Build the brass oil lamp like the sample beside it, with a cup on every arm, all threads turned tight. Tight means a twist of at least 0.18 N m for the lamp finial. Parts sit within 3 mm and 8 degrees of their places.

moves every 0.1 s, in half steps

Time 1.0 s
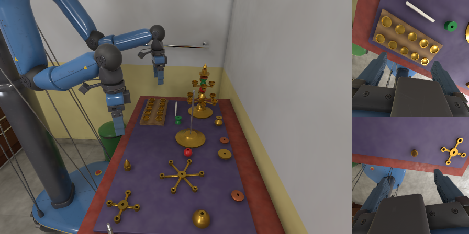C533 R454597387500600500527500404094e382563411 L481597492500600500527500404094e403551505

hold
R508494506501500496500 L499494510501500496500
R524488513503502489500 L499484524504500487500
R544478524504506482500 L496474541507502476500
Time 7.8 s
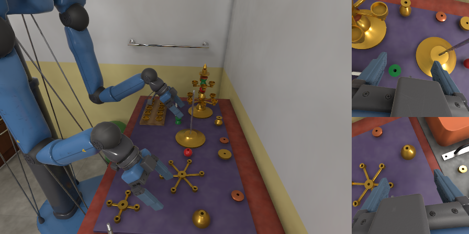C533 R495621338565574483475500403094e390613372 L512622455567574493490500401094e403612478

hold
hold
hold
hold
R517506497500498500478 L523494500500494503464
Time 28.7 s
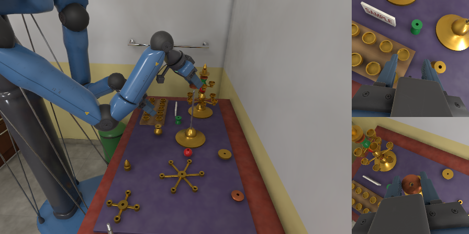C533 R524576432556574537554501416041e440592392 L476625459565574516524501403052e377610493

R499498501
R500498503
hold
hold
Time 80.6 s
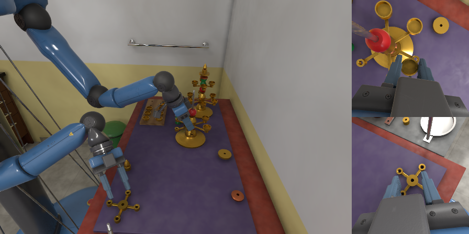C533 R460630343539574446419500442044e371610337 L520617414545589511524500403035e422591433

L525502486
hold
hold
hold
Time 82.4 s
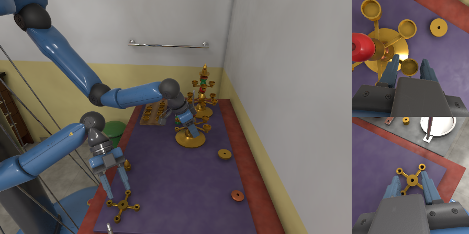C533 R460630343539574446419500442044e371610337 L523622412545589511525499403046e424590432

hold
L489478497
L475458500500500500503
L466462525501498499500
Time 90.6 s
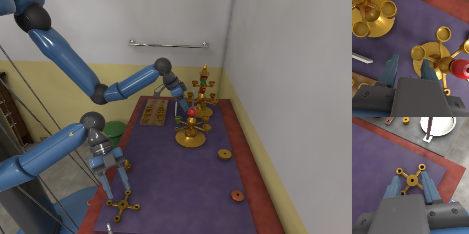C533 R460630343539574446419500442044e371610337 L514615454547588509519500402049e417598451

L424516559500480500500
L421524565500476500500
L419524564501476501500
L419524564501476501500
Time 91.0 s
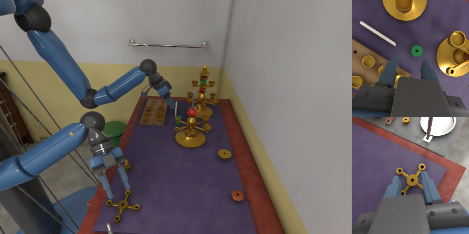C533 R460630343539574446419500442044e371610337 L497620468544588517535500406049e402606454

L419524564500476500500
L419524564499476501500
L419524564500476503500
L419524564501476501500
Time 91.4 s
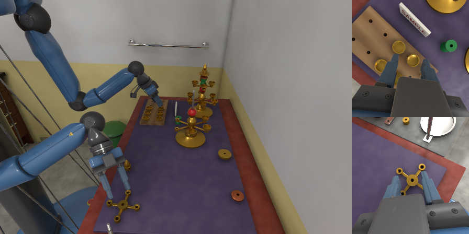C533 R460630343539574446419500442044e371610337 L479626482540588524552500415049e387610456

L424524559500478500500
L436518549500482500500
L455512537501486501500
L476508518501492501500
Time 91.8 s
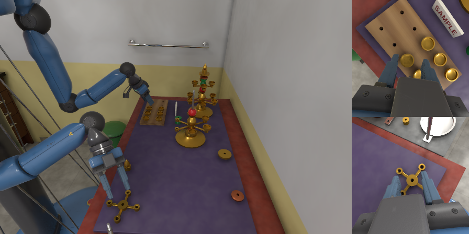C533 R459630343539574446419500442044e371610337 L466629492537588529562500422049e376612455

hold
L500500500
hold
L501502501
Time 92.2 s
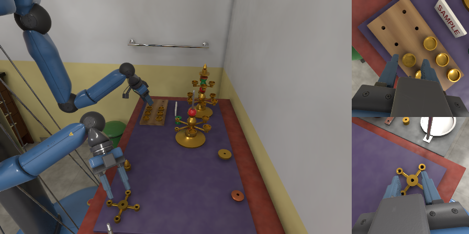C533 R460630343539574446419500442044e371610337 L466630492536588529563500422049e375612455

L504518504
L508534506
L508542506
L508538506
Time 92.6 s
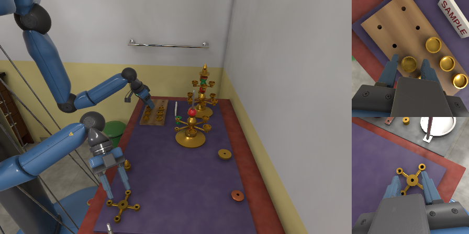C533 R460630343539574446419500442044e371610337 L468637494536588529563500422049e374612455

L504526504
L501512501500500500460
L500506500500500500460
L501502501501500499460
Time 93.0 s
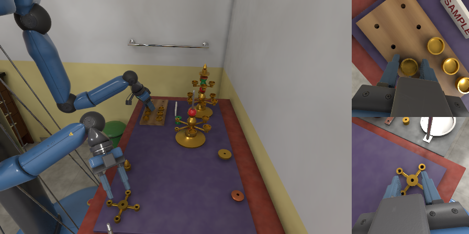C533 R460630343539574446419500442044e371610337 L468640494536588529563500422038e374612455

L500500500500500500460
L500500500500500500490
L500500500500500500490
L500500500500500500490
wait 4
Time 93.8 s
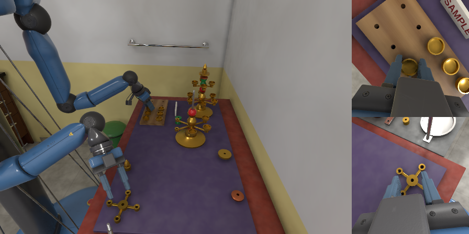C533 R460630343539574446419500442044e371610337 L468640494536588530563500422035e374612455

L500478500
L503458494
L516452479
L531452463
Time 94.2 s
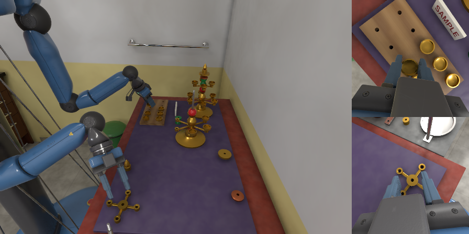C533 R459630343539574446419500442044e371610337 L471632491537588530563500422035e377612456

L545456446500502500500
L555462434
L559468426
L559472424
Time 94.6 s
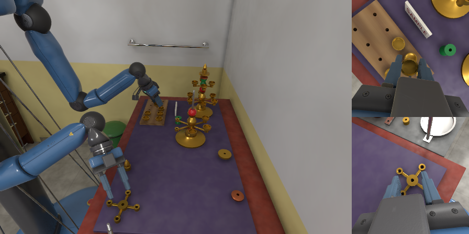C533 R460630343539574446419500442044e371610337 L483624476537588530562501422035e389610455

L558474425500502500500
L558478425500504500500
L558480422499510499500
L559482421499518499500
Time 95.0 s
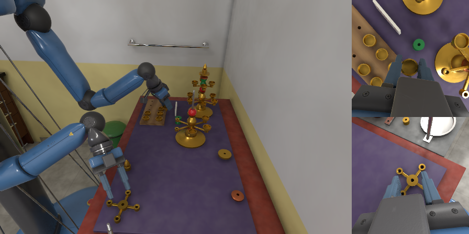C533 R460630343539574446419500442044e371610337 L496619459538588527558500418035e402606450

L559484421500520500500
L555486422500520500500
L544490436499516499500
L531494455499512499500
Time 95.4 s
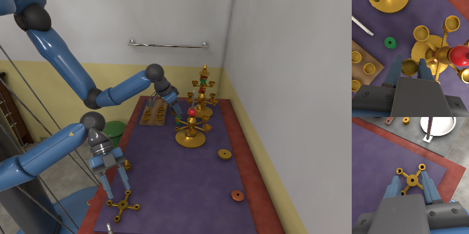C533 R460630343539574446419500442044e371610337 L507617444542588522547500411035e411601445

L516496476
L504498493
hold
hold
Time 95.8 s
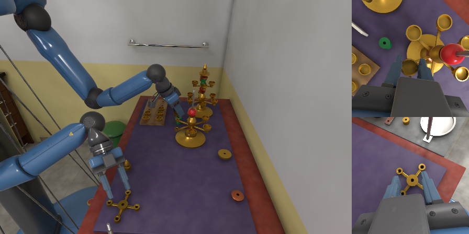C533 R460630343539574446419500442044e371610337 L508617442542588521545500411035e413600444

L499506501
L499514501
L500518500
L499518499
